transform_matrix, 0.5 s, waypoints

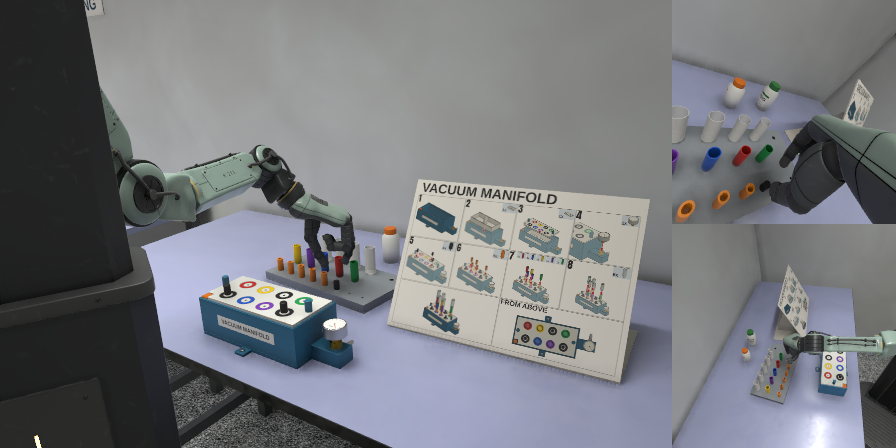R 362 -531 92, -3 -7 -100, -34 -94 7, 13, tips 20 33 148, 21 79 150, 8 52 89, -13 48 79. Base. Camera -722 -107 545, 88 -35 -31, -39 -92 -6
matrix: 0.939 -0.342 -0.027 0.362 -0.343 -0.937 -0.067 -0.531 -0.002 0.072 -0.997 0.092; gripper: 0.013; thumb: 0.020 0.033 0.148; index: 0.021 0.079 0.150; middle: 0.008 0.052 0.089; ring: -0.013 0.048 0.079
base: 0.000 0.000 0.000

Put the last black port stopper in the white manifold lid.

matrix: 0.940 -0.340 -0.026 0.360 -0.341 -0.937 -0.069 -0.529 -0.001 0.073 -0.997 0.042; middle: 0.008 0.053 0.089
